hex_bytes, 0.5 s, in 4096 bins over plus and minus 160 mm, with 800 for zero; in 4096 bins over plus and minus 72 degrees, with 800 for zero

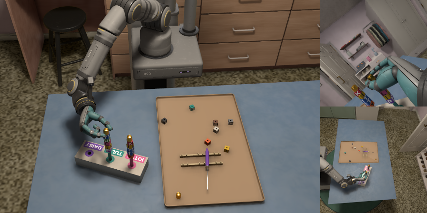R -157 834 717, 85 4 -52, -52 -2 -86, 10, tips 12 24 104, 13 56 105, 6 37 58. Base. Camera 1852, 0 71 70, 100 0 0

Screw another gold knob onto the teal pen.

7F67FD7F88A07FD7FCDE88008008008008008008007FF81A800800800
